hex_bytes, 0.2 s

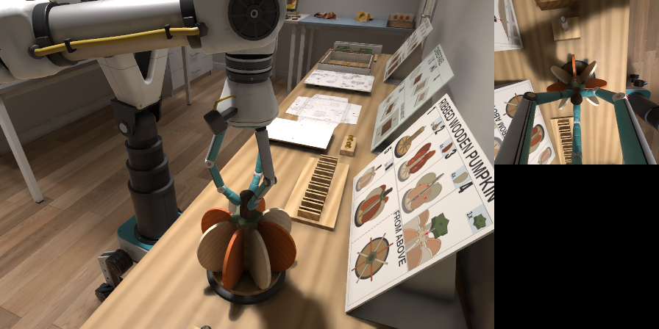R 3 328 412, 0 100 0, -52 0 85, 15, tips 0 -14 198, 12 6 198, -12 8 198. Camera 1303, 1 53 85, 100 -1 0

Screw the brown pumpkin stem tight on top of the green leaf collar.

8067F980A7F9808D90FFB8008008007F48087F38037E97F3
